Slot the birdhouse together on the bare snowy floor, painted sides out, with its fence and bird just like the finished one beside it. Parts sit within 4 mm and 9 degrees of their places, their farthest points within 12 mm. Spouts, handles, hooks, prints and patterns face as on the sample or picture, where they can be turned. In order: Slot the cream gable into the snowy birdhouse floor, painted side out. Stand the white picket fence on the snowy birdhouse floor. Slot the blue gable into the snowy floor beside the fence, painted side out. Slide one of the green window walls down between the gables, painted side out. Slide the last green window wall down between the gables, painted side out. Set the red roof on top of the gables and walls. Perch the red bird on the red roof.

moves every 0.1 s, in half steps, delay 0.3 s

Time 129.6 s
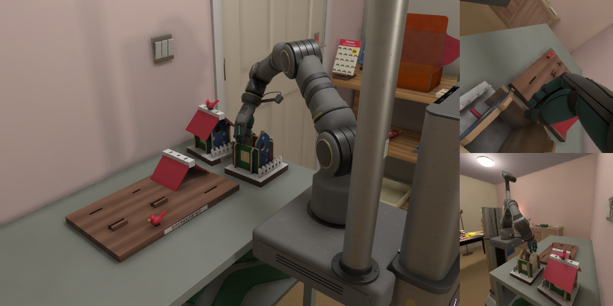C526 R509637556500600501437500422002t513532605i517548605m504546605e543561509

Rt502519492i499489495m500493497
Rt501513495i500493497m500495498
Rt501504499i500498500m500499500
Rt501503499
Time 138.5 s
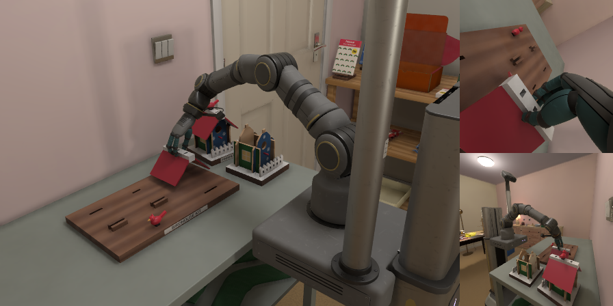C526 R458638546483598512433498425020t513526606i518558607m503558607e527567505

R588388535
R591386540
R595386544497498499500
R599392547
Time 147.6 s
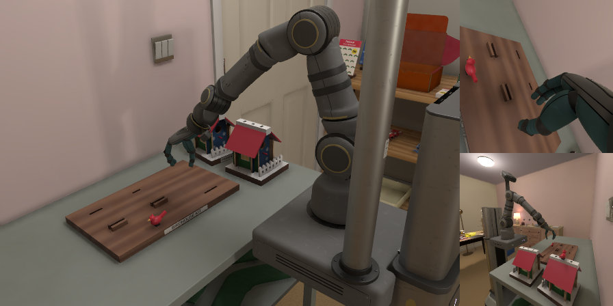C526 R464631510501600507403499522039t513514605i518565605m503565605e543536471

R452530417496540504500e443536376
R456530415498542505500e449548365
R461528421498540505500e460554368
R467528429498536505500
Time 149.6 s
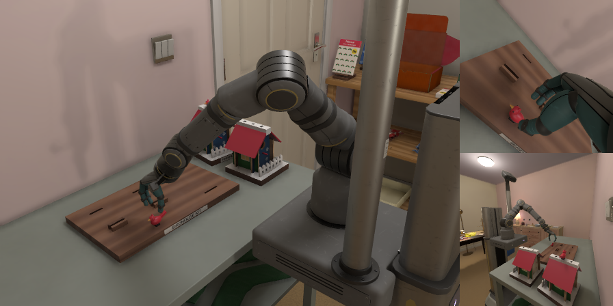C526 R447646481498600502426497567039t513514605i518565605m503565605e523551433

hold
R502512504
R501528506
R501546506
R500556504
R501554502
R501544502
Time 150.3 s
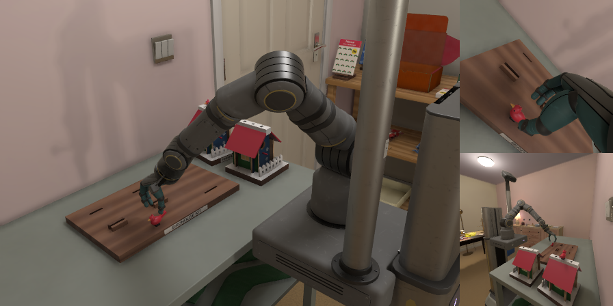C526 R447647481498600502426497567039t513514605i518565605m503565605e522552433

R501528502
R501514502
R501506502
hold
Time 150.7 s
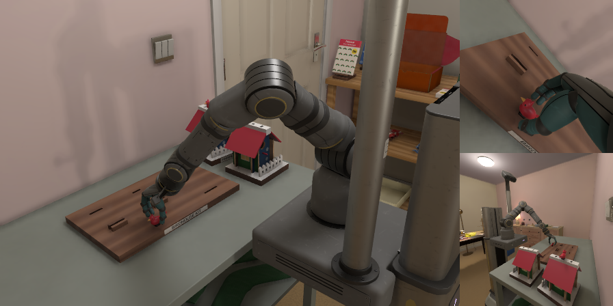C526 R447656481498600502426497567039t513514605i518565605m503565605e518555434

hold
hold
Rt501507500i500494500m500494500
Rt500508501i501496501m499496501
Rt500508500i501496500m499496501
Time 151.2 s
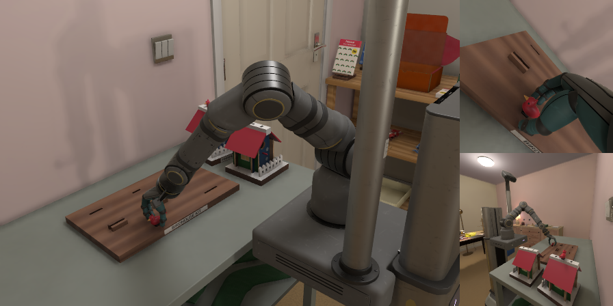C526 R447657481498600502426497567039t513514605i518565605m503565605e517556435

Rt500509500i501496501m500496501
Rt501510500m500496501
Rt501509500i500496501m500496501
Rt501506499i499496500m500495500
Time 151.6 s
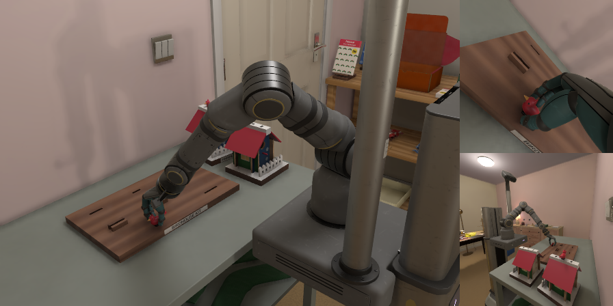C526 R447657481498600502426497567028t513520605i519561606m503561606e517556435

Rt501507498i499496500m501494499
Rt500507498i499495500m501494499
Rt500510498m501494499
Rt500512497i500494499m500493498
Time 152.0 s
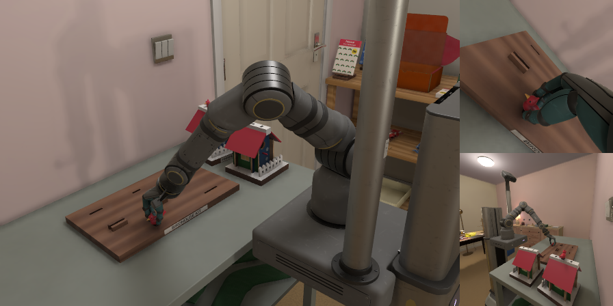C526 R447657481498600502426497567015t514528605i519556607m503555607e517556435

Rt499513497i500493499
hold
Rt498511497
R501498502t497509497
R501490502
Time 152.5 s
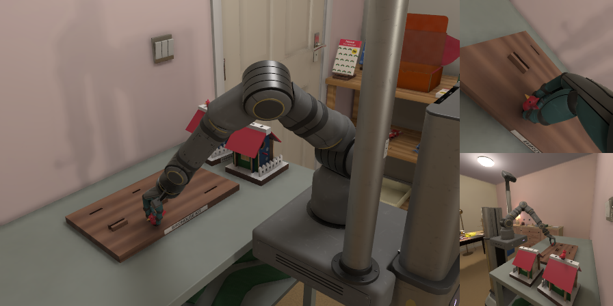C526 R447657481498600502426497567013t513529606i519554607m503554608e517556435

R502476504
R503458505
R504444513
R512436534
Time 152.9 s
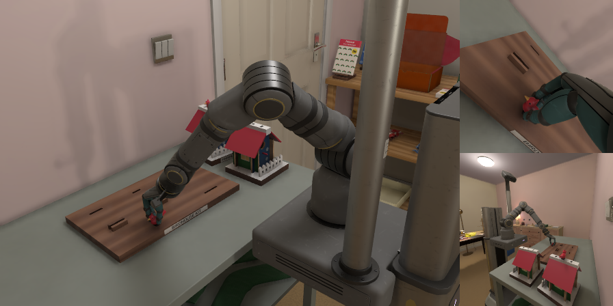C526 R447656481498600502426497567013t512528606i519553608m503554608e517556434

R523436560
R536438587
R548438606499500498500
R557440617
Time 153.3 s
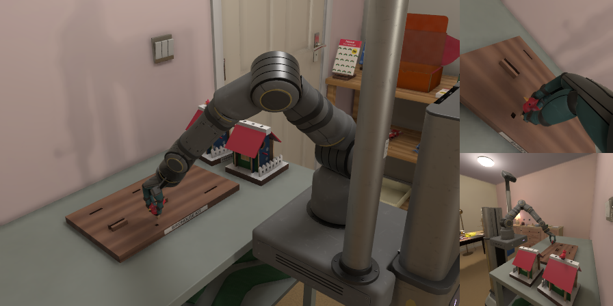C526 R448649483498600502426497567013t511528606i519553607m503554608e520552435

R565440622
R572442623499502498500
R575444621
R581446619
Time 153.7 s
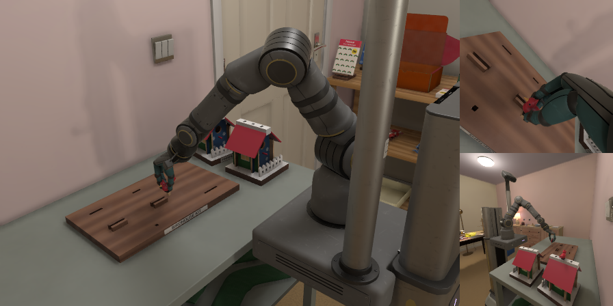C526 R455639498498600501426498567013t511528606i519553607m503554608e526544446

R582446618
R586448616
R590448614
R593450612499502498500
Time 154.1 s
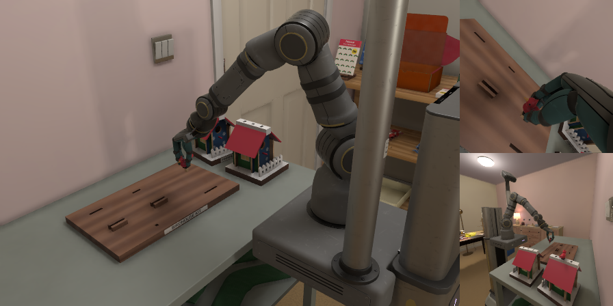C526 R465632514499600501426499567013t511528606i519553607m503554608e535538459

R595450611
R599452610
R602454608
R603456605
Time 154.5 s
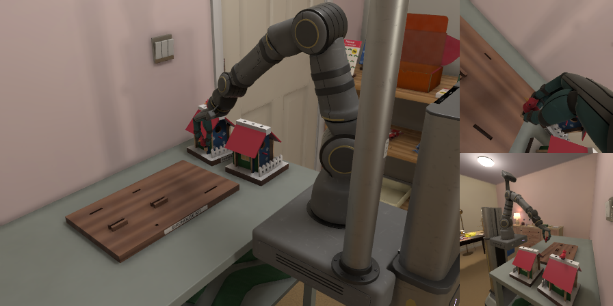C526 R480623533499600500427499568013t511528606i519553607m503554608e545535467

R604458603
R603464596
R597470588499500498500
R586480576
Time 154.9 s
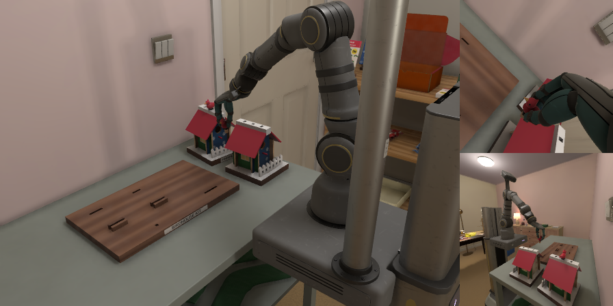C526 R496616549500600500427500568013t511528606i519553607m503554608e549535470

R573490562e488512530
R550506542
R530518525
hold
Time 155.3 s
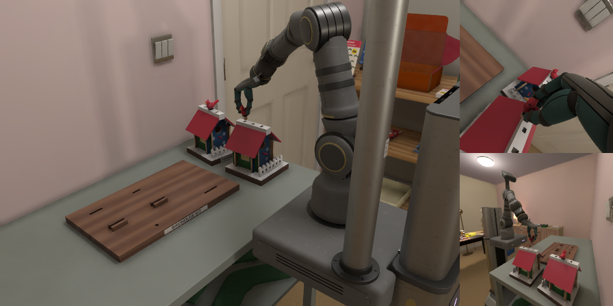C526 R510612562500600499427500568013t511528606i519553607m503554608e549536475

R507512505
hold
hold
hold
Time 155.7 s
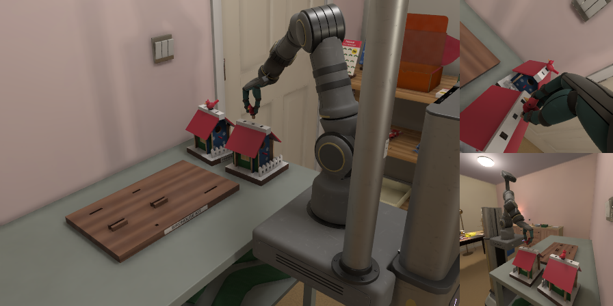C526 R516614566500600499427501568013t511528606i519553607m503554608e548537479

hold
hold
R498500501
R497500499
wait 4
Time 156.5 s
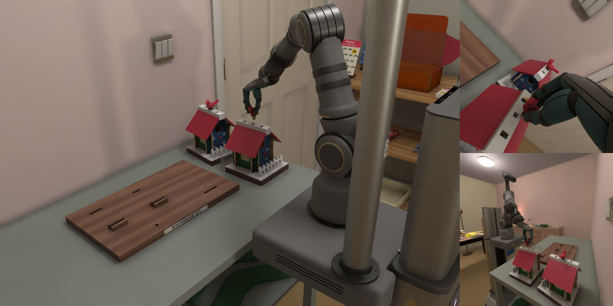C526 R516615566500600500427501568013t511528606i519553607m503554608e548537479

R500502500502504504500
R503504496503508510500
R501508493505512515500
R503508492506512517500
R501508493507510514500
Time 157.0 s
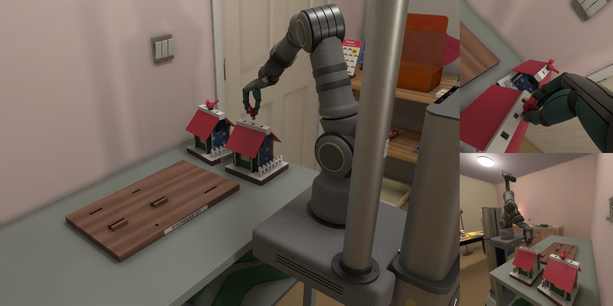C526 R515615565500600500427500569013t511528606i519553607m503554608e548537479

R502510495504508509500
R502510499503506505500
R500512500
R500514500
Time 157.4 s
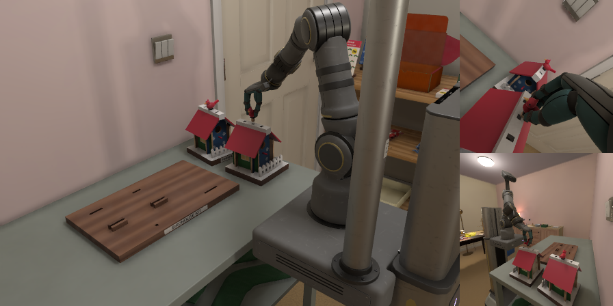C526 R515616564492600503432492573013t511528606i519553607m503554608e550536477

R500516500
R500516500
R503516501
R503518501
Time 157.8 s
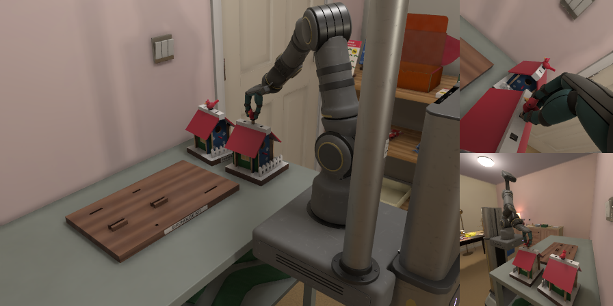C526 R516618564490599504433490574013t511528606i519553607m503554608e550536477

R503518501
R500518500
hold
Rt500504498
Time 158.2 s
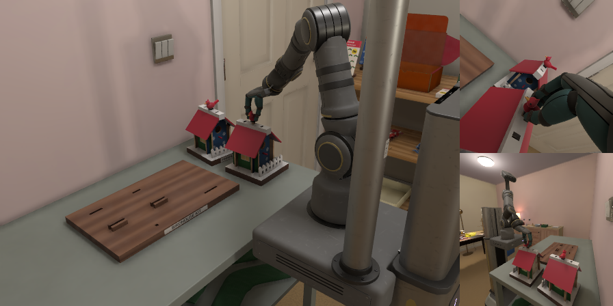C526 R516619564490599505433490574013t511528606i519553607m503554607e550536478

Rt501505498
hold
Rt502508498
Rt503511497
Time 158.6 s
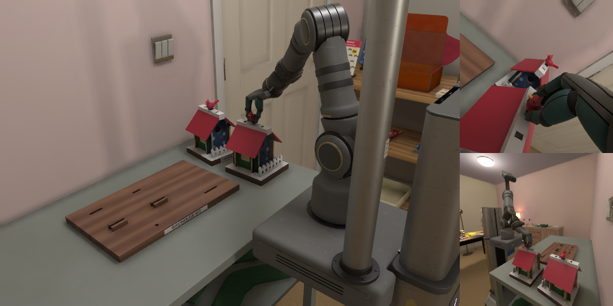C526 R516621564490599504433490574010t510529605i519551607m503553607e550537479

Rt504515495i498484494m501491496
R498506501t506529486i497474488m501486493
R498508501t508539476i497468482m501482491
R501510502t508539475i497471483
R501512502i497474486
R499514503500498500500i497475486
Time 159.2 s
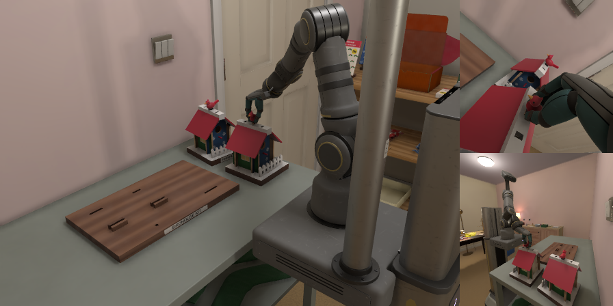C526 R516621564490599504433490574008t511530605i518549607m503552606e550537479

R499516503
R499518503
R500520504
R500522504
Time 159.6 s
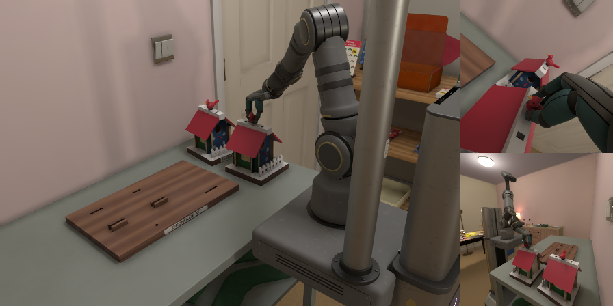C526 R516622564490599505433490574005t510531604i518546606m500550606e549537479

R500520504
R501520502
R501520502t509538476i497472483
hold
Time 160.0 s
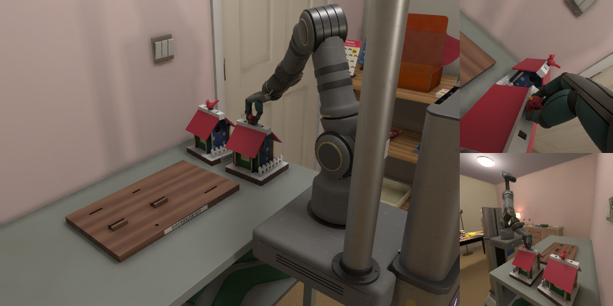C526 R516623564490599505433489573005t509531604i519546606m500550606e549537480

hold
R501510502t507530485i497477489m504487494
R501502502t502511496i499492497m502496498
R499496503t500499500i500501500m499500500
R499494503i500502500m498500500
